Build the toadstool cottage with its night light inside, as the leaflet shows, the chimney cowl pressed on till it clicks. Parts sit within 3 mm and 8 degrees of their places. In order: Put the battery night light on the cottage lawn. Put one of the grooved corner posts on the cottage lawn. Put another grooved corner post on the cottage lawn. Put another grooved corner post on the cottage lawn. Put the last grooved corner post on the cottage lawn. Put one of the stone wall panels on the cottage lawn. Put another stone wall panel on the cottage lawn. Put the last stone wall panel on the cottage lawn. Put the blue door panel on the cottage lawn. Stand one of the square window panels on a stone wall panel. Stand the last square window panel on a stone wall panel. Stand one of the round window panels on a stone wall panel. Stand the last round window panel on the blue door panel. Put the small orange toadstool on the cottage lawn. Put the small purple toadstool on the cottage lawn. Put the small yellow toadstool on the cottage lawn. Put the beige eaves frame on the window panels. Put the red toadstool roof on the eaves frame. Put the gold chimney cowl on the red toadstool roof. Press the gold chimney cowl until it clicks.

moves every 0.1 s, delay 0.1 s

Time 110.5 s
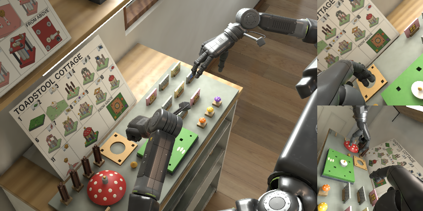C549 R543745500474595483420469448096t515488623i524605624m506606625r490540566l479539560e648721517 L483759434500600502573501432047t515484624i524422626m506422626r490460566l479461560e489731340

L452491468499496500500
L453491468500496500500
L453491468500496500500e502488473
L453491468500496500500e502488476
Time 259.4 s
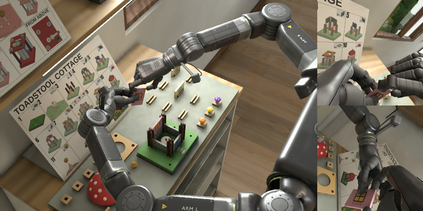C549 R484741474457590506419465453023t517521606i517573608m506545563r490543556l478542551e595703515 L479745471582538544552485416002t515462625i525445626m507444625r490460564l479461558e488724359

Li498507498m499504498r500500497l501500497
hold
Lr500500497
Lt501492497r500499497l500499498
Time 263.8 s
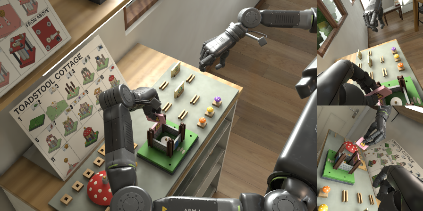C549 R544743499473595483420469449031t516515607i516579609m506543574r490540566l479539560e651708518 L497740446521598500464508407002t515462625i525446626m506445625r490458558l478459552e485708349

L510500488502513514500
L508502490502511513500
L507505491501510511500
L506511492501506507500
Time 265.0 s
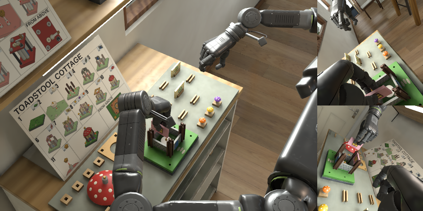C549 R544743499473595483420469449031t516515607i516579609m506543574r490540566l479539560e651707518 L501746441501600501448502415002t515462625i525446626m506445625r490458558l478459552e485708345

L501503498501494497500
L500504498
L500504499
L500503499
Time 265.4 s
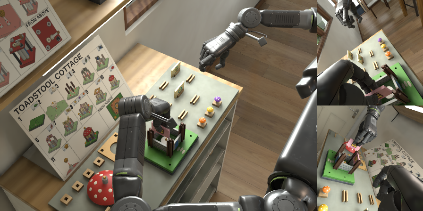C549 R544743499473595483420469449031t516515607i516579609m506543574r490540566l479539560e651707518 L501748441504600502453504412002t515462625i525446626m506445625r490458558l478459552e485709344

L501502499
L501503498
L500504498
L500504498
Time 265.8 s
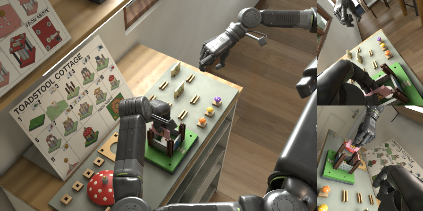C549 R544743499473595483420469449031t516515607i516579609m506543574r490540566l479539560e651707518 L501750441504600502453503412002t515462625i525446626m506445625r490458558l478459552e485710343

L500504499
L501505499
L501505499
L501505498
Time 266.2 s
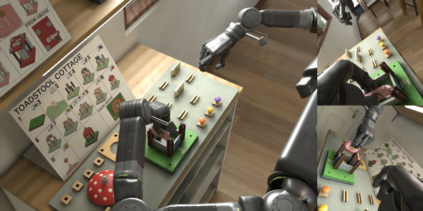C549 R544743499473595483420469449031t516515607i516579609m506543574r490540566l479539560e651707518 L501752441504600502453503412002t515462625i525446626m506445625r490458558l478459552e485711343

L500505498
L500506498
L500505499
L500505499
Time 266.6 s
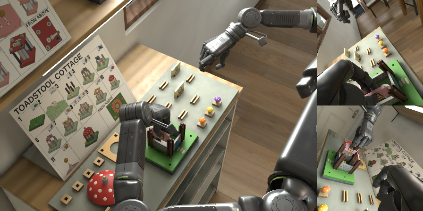C549 R544743499473595483420469449031t516515607i516579609m506543574r490540566l479539560e651707518 L501755441504600502453503412002t515462625i525446626m506445625r490458558l478459552e485713343

L500505499t501491497i498506498m500503499
L500505498
L500505498
L501505498
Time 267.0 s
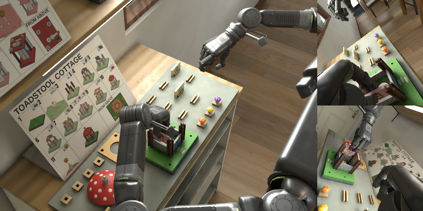C549 R544743499473595483420469449031t516515607i516579609m506543574r490540566l479539560e651707518 L501757441504600502453503412002t514462625i524446626m506444625r490458558l478459552e485714343

L501505499
L500505499
L500504499
hold
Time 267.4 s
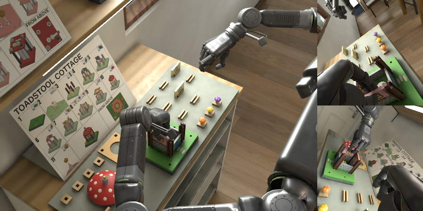C549 R544743499473595483420469449031t516515607i516579609m506543574r490540566l479539560e651707518 L501760441504600502453503412002t514462625i524446626m506444625r490458558l478459552e486715343

hold
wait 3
L500500498
hold
hold
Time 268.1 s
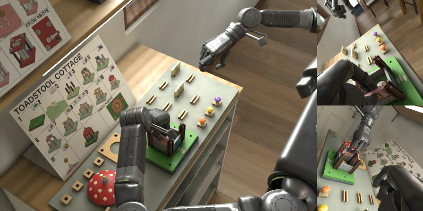C549 R544743499473595483420469449031t516515607i516579609m506543574r490540566l479539560e651707518 L501760441504600502453504412002t514462625i524446626m506444625r490458558l478459552e486715343

hold
Rt501499502i500501503m500500502
Rt501494510i501508511m499502516
Rt502485515i502518515m498514536
Rt499478513i505523511m499545546
Rt498480506i506516504m501559533
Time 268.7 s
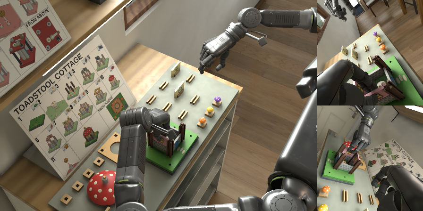C549 R544743499473595483420469449051t517505620i517594623m505549601r490540566l479539560e651707518 L501760441504600502453504412002t514462625i524446626m506444625r490458558l478459552e486715343

Rt501488501i506507501m502543514
Rt499496500i504502500m502524501
Rt499498499
Rm500505500
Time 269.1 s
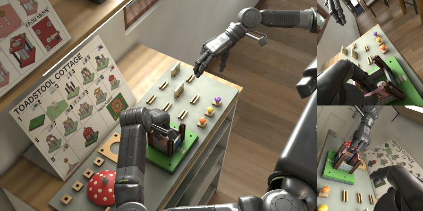C549 R544743499473595483420469449096t516489623i524606624m506603625r490540566l479539560e651707518 L501760441504600502453503412002t514462625i524446626m506444625r490458558l478459552e486715343

hold
Rt500501501i500498501m500499500 Li499505498
Rt500512502i500490501m500493500 Lt501496499i499502499m500502499
Rt500518502i500485501m500488500 Lt500501500i500499500m500499500
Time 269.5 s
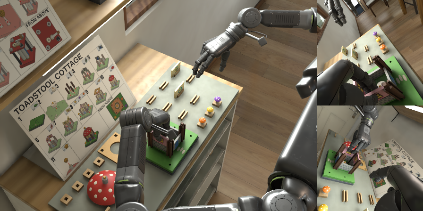C549 R544743499473595483420469449096t515489623i524605625m506605625r490540566l479539560e651707518 L501760441504600502453503412002t514462625i524446626m506444625r490458558l478459552e486715343

Rt500515501i500488500m500488500
Rt500510500i500490500m500488500 Lt500502500i500498500m500498500
Rt500510500i500488500m500488500 Lt500502500i500498500m500498500
Rt500513500i500488500m500488500 Lt500503500i500496500m500496500
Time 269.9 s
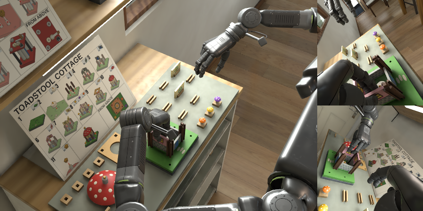C549 R544743499473595483420469449067t515507625i524588626m506590625r490540566l479539560e651707518 L501760441504600502453503412006t514464625i524445626m507443625r490458558l478459552e486715343

Rt500511500i500489500m500488500 Lt501508500i500490500m500491500r500501503l500501502
Rt500509500i500488500m500488500 Lt501506500m500494500r500503503l500501503
Rt500509500i500488500m500488500 Li500494500r500501506l500501503
Rt500510500i500494500m500488500
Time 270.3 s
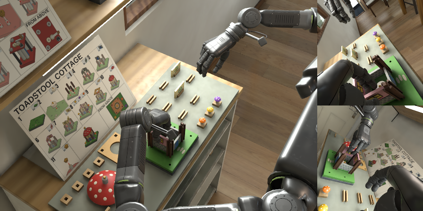C549 R544743499473595483420469449038t515520625i524572626m506575625r490540566l479539560e651707518 L501760441504600502453503412021t515471625i524435626m507435625r490460560l478460555e486715343

Rt500504500i500495500m500495500 Ll500500502
Rt500502500i500499500 Lr500500502
Rt500505498i500495499m500498499r500500499l500500499 Lr500500502l500500502
Rt500501500i500499500m500499500r499500500l501500500
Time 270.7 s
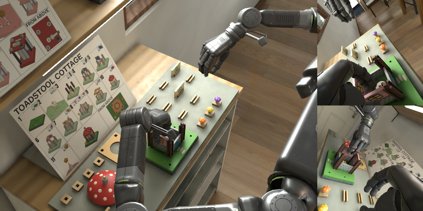C549 R544743499473595483420469449024t515528625i524566625m506567625r490540566l479539560e651707518 L501760441504600502453503412022t515472625i524435626m507435625r490460565l478460557e486715343

R498501500500503499500t500505499i500497500m500497500r500500499l500500499 L500493498l500500502e499493500
R493504502500507498500t501507498i499497499m500497499r500500497l500500497 L500483498l501500501
R488506504500511496500t500499500i499500500m500499500r500500501l500500501 L497472493502497499500l501500501
R485508506500514495500t500497501i500502500l500500501 L493465484506492498500
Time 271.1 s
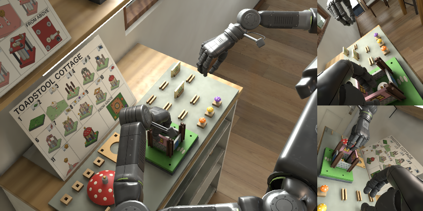C549 R541745501475596485415471456014t516533623i523562625m506564625r490540564l479539558e649708518 L501754441504600503454504411022t515472625i524435626m507435625r490460566l479460559e485712342

R483510506501516495500r500500502 L486468472508490498500l500501501
R482511506501517495500 L480476461508490498500
R481511507501518495500 L477486455507491498500e512499446
R481512509500518496500e482495504 L476493453506492499500e516500446
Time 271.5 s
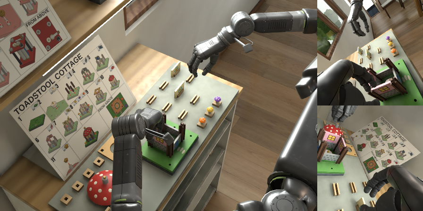C549 R534750504480597491405478478021t515529625i524565625m506564625r490540566l478539560e643707520 L493744427505599514467515407022t515472625i524435626m507435625r490460566l478461560e488710322

R481514509500518496500 L476496452506492499500e520502447
R482514508500517495500 L477498453506492498500e523503450
R483514508501517495500 L476499452506491498500e526501452
R485514507501518495500 L475499453506492498500e527498456
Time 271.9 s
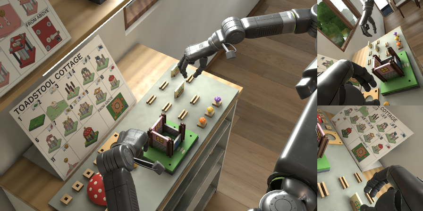C549 R527755508484599494401484498021t515529625i524565625m506564625r490540566l478539560e637706521 L485743411505597523477523406022t515472625i524435626m507435625r490460566l478461560e495711306

R487515506500518495500 L478499457505493498500e524498466
R488515505500518495500 L483498465504494499500
R490515505500517495500 L489499478503496499500i500501499
R492516504500517495500
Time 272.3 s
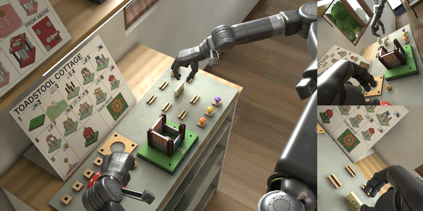C549 R521763510491600498404492526021t515529625i524565625m506564625r490540566l478539560e626707521 L476743394504595531487531406022t515472625i524435626m507435625r490460566l478461560e506710290

R493516504500517495500 L500499499
R495515503501517495500
R497515502501515496500 L501499500
R499515500500512496500
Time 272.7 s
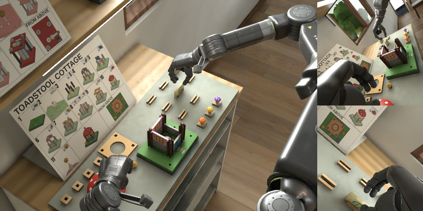C549 R519769512498600500412498548021t515529625i524565625m506564625r490540566l478539560e618709521 L476743393505595531488531406021t515472625i524436625m507435625r490460566l478461560e507710290

R500516500500508498500
R500517500500504499500
R501515500
R501506500
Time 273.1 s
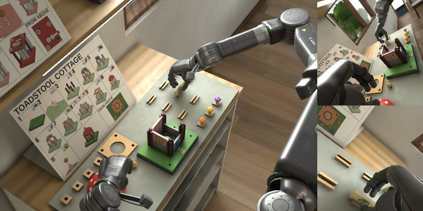C549 R519776512500600500416500554021t515529625i524565625m506564625r490540566l478539560e614712520 L476743393505595531488531406021t515472625i524436625m507435625r490460566l478461560e507710290

hold
hold
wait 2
L501499501
L502499501
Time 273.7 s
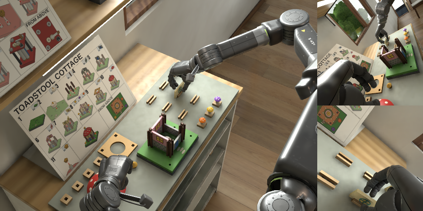C549 R519777512500600500416500554021t515529625i524565625m506564625r490540566l478539560e615712520 L476743393505595531487531406021t515472625i524436625m507435625r490460566l478461560e506710290

hold
hold
Rt500502500 L501499500
Rt500506500i500496500m500495500
Rt500506500
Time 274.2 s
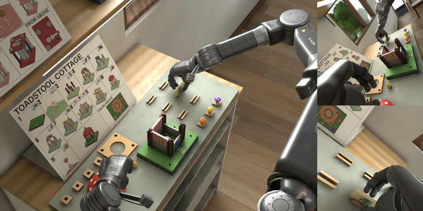C549 R519777512500600500416500554018t515531625i524564625m506564625r490540566l478539560e615712520 L476743394505595531488531406021t515472625i524436625m507435625r490460566l478461560e506710290

Rt500506500i500495500m500495500
Rt500505500i500495500m500495500
Rt500505500i500495500m500495500
Rt500505500i500495500m500495500
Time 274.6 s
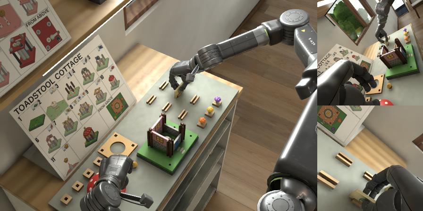C549 R519777512500600500416500554005t515537625i524558625m506557626r490540566l478539560e615712520 L476743394505595531488531406021t515472625i524436625m507435625r490460566l478461560e506710290

Rt500502500i500495500m500497500
Rt500500499m500500499
Rt500507497i499498499m500497498r500500499
Rt501512496m499496498r500500497l501500497
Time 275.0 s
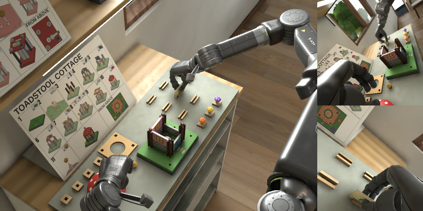C549 R519777512500600500416500554003t515537625i524555626m507556625r490540566l478539560e615712520 L476743394505595531488531406021t515472625i524436625m507435625r490460566l478461560e506710290

R501494500
R501487500t501510498i499497499r500500497
R501483500500498500500t501508498m500495498r500500497l501500497
R501485499500495500500i500495498
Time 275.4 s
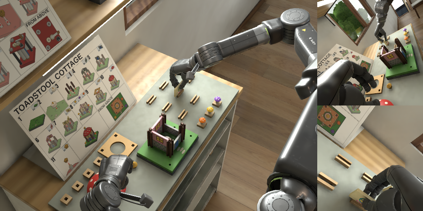C549 R519773512500600500415500553002t515539625i523557626m506556626r490540562l479539556e615711521 L476743394505595531488531406021t515472625i524436625m507435625r490460566l478461560e506710290

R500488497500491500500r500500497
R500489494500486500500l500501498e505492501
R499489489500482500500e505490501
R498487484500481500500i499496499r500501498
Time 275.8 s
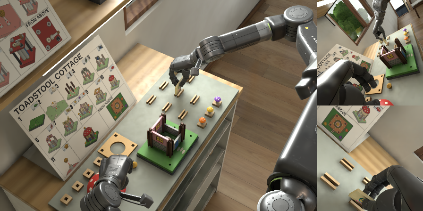C549 R518769509500600500407500537002t515539625i524556625m506556626r490540559l479540553e617708521 L476743394505595531488531406021t515472625i524436625m507435625r490460566l478461560e506710290

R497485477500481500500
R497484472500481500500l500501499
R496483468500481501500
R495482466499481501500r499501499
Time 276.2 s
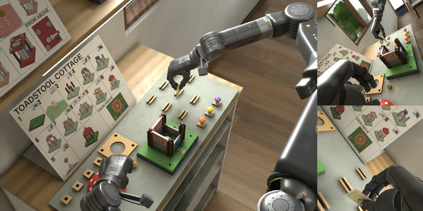C549 R517763499500600501401500511000t516544624i524554625m506553624r491541558l479541552e616706521 L476743394505595531488531406021t515472625i524436625m507435625r490460566l478461560e506710290

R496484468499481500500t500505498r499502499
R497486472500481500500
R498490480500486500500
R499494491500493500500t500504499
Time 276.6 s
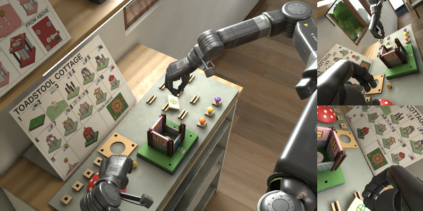C549 R515757487500600500401500486000t516544623i524554625m506553624r490542557l479541552e612704520 L476743394505595531488531406021t515472625i524436625m507435625r490460566l478461560e506710290

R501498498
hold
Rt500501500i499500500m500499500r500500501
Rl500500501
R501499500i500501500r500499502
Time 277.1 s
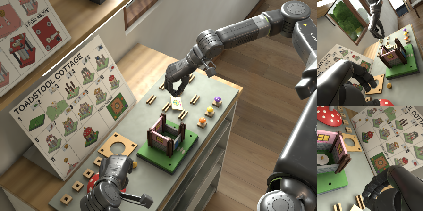C549 R515757486500600500401500484000t515544624i523554625m506553625r490542558l478541552e612704520 L476743394505595531488531406021t515472625i524436625m507435625r490460566l478461560e506710290

Rt500492502i501511503m499495495
Rt500480504i500524504m499487479r500500502l501499501
Rt498458502i495540501m499488463r500500502l501498502
Rt500454498i492539496m501497458l500499504
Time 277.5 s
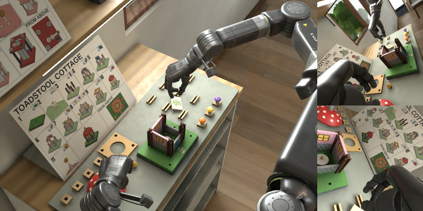C549 R515757486500600500401500484020t515524628i523579629m505540603r490542560l479540554e612704520 L476743394505595531488531406021t515472625i524436625m507435625r490460566l478461560e506710290

Ri493527495m501502474r500500502
Rt501481496i496512496r500500502l500500503
Rm500501496r500500502
Rr500500502l500500502
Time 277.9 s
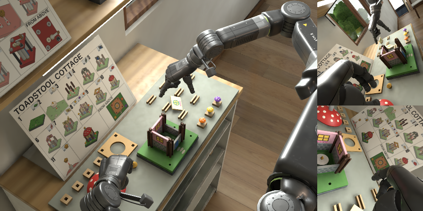C549 R515757486500600500401500484069t515489623i516605624m506542576r490541563l478539558e612704520 L476743394505595531488531406021t515472625i524436625m507435625r490460566l478461560e506710290

Rm500501498r500500502
Ri500498501r500499503l501500501
Rt500506501i500489502
Rt500511501
Rt499508501i499493501
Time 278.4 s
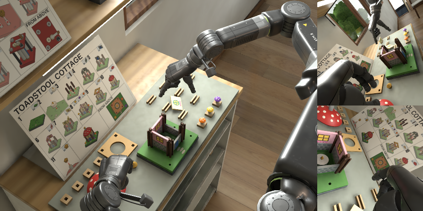C549 R515757486500600500401500484064t515491624i516599625m506543574r490541566l479539559e612704520 L476743394505595531488531406021t515472625i524436625m507435625r490460566l478461560e506710290

Rt499506500i499496500
Rt500501500i499500500
Rt500505501i500495501m500500499r500500499l500500499
Rt500503500i500499500m500501500r500499500l500499500
Rt500504500i500498500r500500499
Rt500506500i500496500m500500497r500500498l500500498
Rt500499500i500501500m500499500r500500501l500501500
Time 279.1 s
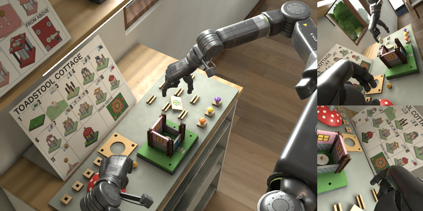C549 R515757486500600500401500484047t515504625i515590626m506544573r490540565l479539558e612704520 L476743394505595531488531406021t515472625i524436625m507435625r490460566l478461560e506710290

Rt500502500i500499500r500500501
Rt500497499i500502499m500500502l500500502
R501496500500502500500
R501490500499504501500t500498500
R501488501498509502500
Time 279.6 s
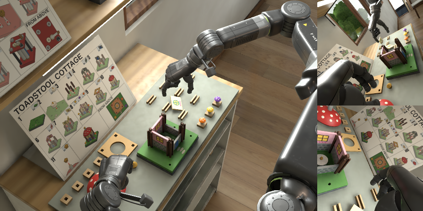C549 R515755486500600500401500487050t515502624i515592625m506543574r490540566l478539560e612703520 L476743394505595531488531406021t515472625i524436625m507435625r490460566l478461560e506710290

R501492503497515502500
R501497504497518502500
R501500505497519503500
R501502507497520503500
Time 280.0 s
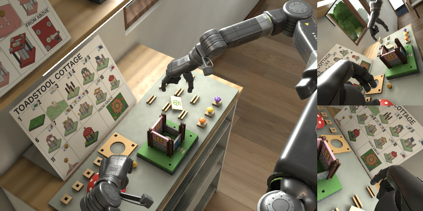C549 R515753487497600497400497507050t515502624i515592625m506543574r490540566l478539560e613703520 L476743394505595531488531406021t515472625i524436625m507435625r490460566l478461560e506710290

R500504508497519503500
R500506509497519503500
R500507510496519503500
R500507509496519503500e496503499
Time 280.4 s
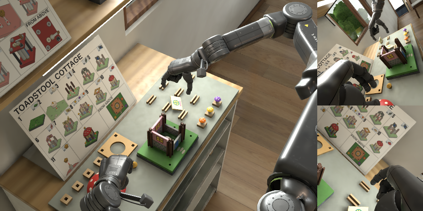C549 R514756491490599493407493537050t515502625i515592625m506543574r490540566l478539560e613706520 L476743394505595531488531406021t515472625i524436625m507435625r490460566l478461560e506710290

R500507508497519503500
R500507506497519503500
R500506505497520503500
R501507505497519502500
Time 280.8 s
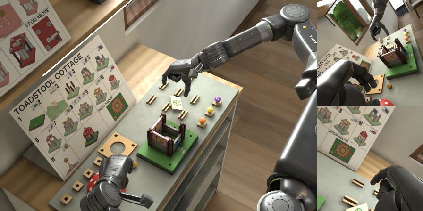C549 R514759494484598492421492561050t515502625i515592625m506543574r490540566l478539560e611708520 L476743394505595531487531406021t515472625i524436625m507435625r490460566l478461560e506711290

R501508504497519502500
R501509504496519503500
R501509504496519503500
R501509503497519503500e489506497
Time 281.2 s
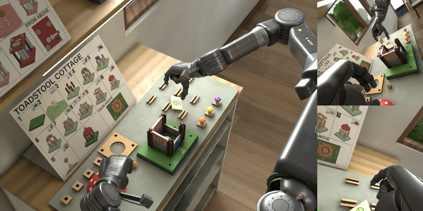C549 R513763496478597491441494580050t515502625i515592625m506543574r490540566l478539560e608712519 L476743394505595531488531406021t515472625i524436625m507435625r490460566l478461560e506711290

R501509502497520503500e486505496
R501511502497520503500
R501512502497519502500
R501511502497519502500
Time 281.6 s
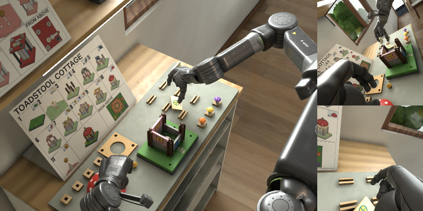C549 R513767497472596494466496594050t515502625i515592625m506543574r490540566l478539560e603715517 L476743394505595531488531406021t515472625i524436625m507435625r490460566l478461560e506710290

R501512501496519502500
R501512500497516503500
R502512500498512502500
R502509500499507501500
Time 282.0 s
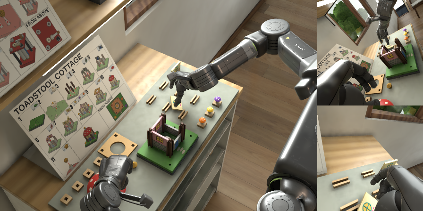C549 R513773497468595497488499599050t515502625i515592625m506543574r490540566l478539560e598720515 L476743394505595531488531406021t515472625i524436625m507435625r490460566l478461560e506710290

hold
R501500500
hold
hold
R501505500
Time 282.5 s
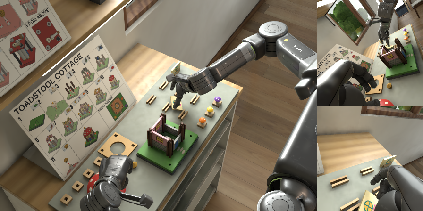C549 R513774497468595497490500600050t515502625i515592625m506543574r490540566l478539560e598720515 L476743394505595531488531406021t515472625i524436625m507435625r490460566l478461560e506710290

R501513500e498504498
R501518500e499506498
R501516500e499506498
R501511500
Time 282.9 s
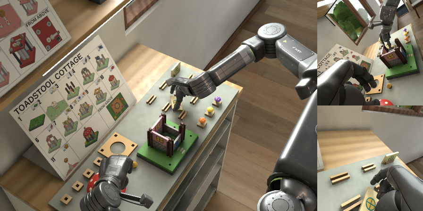C549 R513780497468595497490500600050t515502625i515592625m506543574r490540566l478539560e597723514 L476743394505595531488531406021t515472625i524436625m507435625r490460566l478461560e506710290

hold
hold
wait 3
R501499501
R501499502
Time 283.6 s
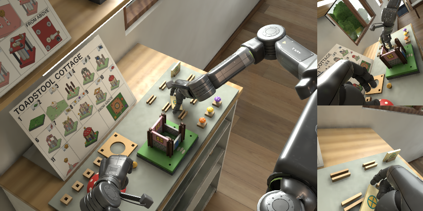C549 R513781497468595497490500600050t515502625i515592625m506543574r490540566l478539560e597723514 L476743394505595531488531406021t515472625i524436625m507435625r490460566l478461560e506710290

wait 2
Ri500499500
Rt500504500i500494500
hold
Rt500504500i500494500
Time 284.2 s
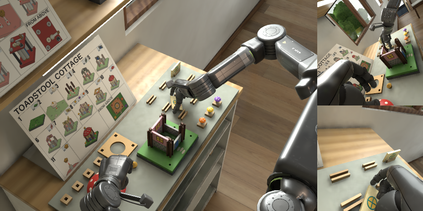C549 R513781497468595497490500600047t515504625i515588625m506543574r490540566l478539560e597723514 L476743394505595531488531406021t515472625i524436625m507435625r490460566l478461560e506710290

Rt500504500i500494500
Rt500504500i500494500
Rt500499500i500499500
Rt500504500i500496500m500500499r500500499l501500499
Rt500509500i501492500m500500497r500500497l501500497
Rt501513500i501488500
